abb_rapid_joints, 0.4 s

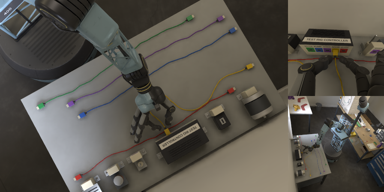R joints -10 52 1 110 38 -41 76, 869 48 60, 79 -25 -57, -31 -95 0, 19, tips 0 -22 176, 30 121 160, 0 20 178, -30 122 159. Torso joints 526. Base. Camera 820 -11 1486, -6 6 -100, 72 70 0
MoveAbsJ [-10.5,51.8,0.9,110.2,38.1,-40.8,76.1], vmax, fine, tool0;
g_MoveTo 18.7;
Set_thumb [0.0,-22.4,175.7];
Set_index [30.3,120.9,160.4];
Set_middle [0.0,19.6,177.9];
Set_ring [-30.3,122.2,158.9];
Set_torso [526.5];
Set_base [0.0,0.0,0.0];

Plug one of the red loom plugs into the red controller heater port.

MoveAbsJ [-14.0,48.6,0.1,112.2,43.5,-38.0,73.2], vmax, fine, tool0;
g_MoveTo 21.1;
Set_thumb [0.0,-23.5,175.7];
Set_index [30.3,125.2,157.2];
Set_middle [0.0,21.1,178.1];
Set_ring [-30.3,124.6,156.7];
Set_base [0.1,0.0,0.0];
